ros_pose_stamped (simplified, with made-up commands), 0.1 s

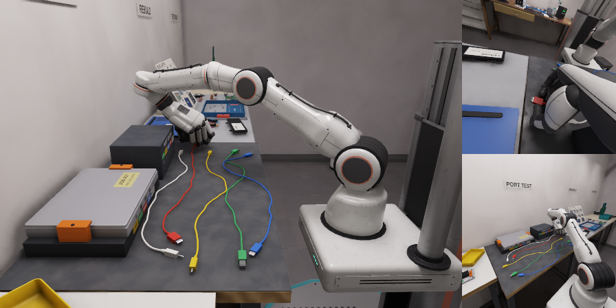R 520 -427 5, -11 -30 -95, -94 34 0, 12, tips 24 42 154, 25 91 157, 9 62 105, -14 57 94, -30 55 85. Base. Camera 411 783 417, -2 -94 -35, -100 2 0
pose: {position: {x: 0.5198, y: -0.4274, z: 0.0051}, orientation: {x: 0.567, y: -0.808, z: 0.093, w: 0.131}}
gripper: {position: 0.0124}
thumb: {thumb_x: 0.0244, thumb_y: 0.0423, thumb_z: 0.1545}
index: {index_x: 0.0248, index_y: 0.0906, index_z: 0.1565}
middle: {middle_x: 0.0091, middle_y: 0.0615, middle_z: 0.1053}
ring: {ring_x: -0.0142, ring_y: 0.0569, ring_z: 0.0939}
little: {little_x: -0.0301, little_y: 0.0554, little_z: 0.0848}
base: {forward: 0.0000, left: 0.0000, turn_left: 0.000}

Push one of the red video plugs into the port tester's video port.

pose: {position: {x: 0.5196, y: -0.4270, z: 0.0026}, orientation: {x: 0.566, y: -0.808, z: 0.093, w: 0.133}}
gripper: {position: 0.0122}
thumb: {thumb_x: 0.0243, thumb_y: 0.0428, thumb_z: 0.1543}
index: {index_x: 0.0245, index_y: 0.0899, index_z: 0.1567}
middle: {middle_x: 0.0082, middle_y: 0.0616, middle_z: 0.1051}
ring: {ring_x: -0.0144, ring_y: 0.0578, ring_z: 0.0936}
little: {little_x: -0.0301, little_y: 0.0555, little_z: 0.0845}
base: {forward: 0.0001, left: 0.0001, turn_left: 0.000}
